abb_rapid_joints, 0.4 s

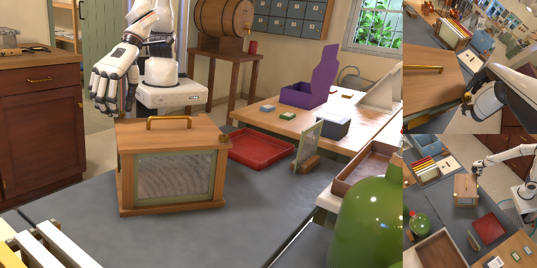R joints 33 3 125 -46 26 51, 490 -317 949, 0 2 -100, 53 -85 -2, 42, tips 21 35 176, 30 98 178, 6 99 178, -18 99 173, -39 101 155. Torso joints 496. Base. Camera 1435 -606 1282, -79 48 -38, 49 87 8
MoveAbsJ [32.8,3.3,125.1,-45.9,26.3,51.2], vmax, fine, tool0;
g_MoveTo 42.1;
Set_thumb [21.1,35.0,176.4];
Set_index [29.9,98.2,178.1];
Set_middle [5.7,98.5,177.5];
Set_ring [-17.7,98.8,172.8];
Set_little [-38.8,101.3,154.7];
Set_torso [495.5];
Set_base [0.0,0.0,0.0];

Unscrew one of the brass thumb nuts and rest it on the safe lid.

MoveAbsJ [24.7,10.1,116.9,-61.7,54.9,81.2], vmax, fine, tool0;
g_MoveTo 42.0;
Set_thumb [20.8,35.1,176.4];
Set_index [29.9,98.0,178.1];
Set_middle [5.7,98.6,177.5];
Set_little [-38.7,101.1,154.6];
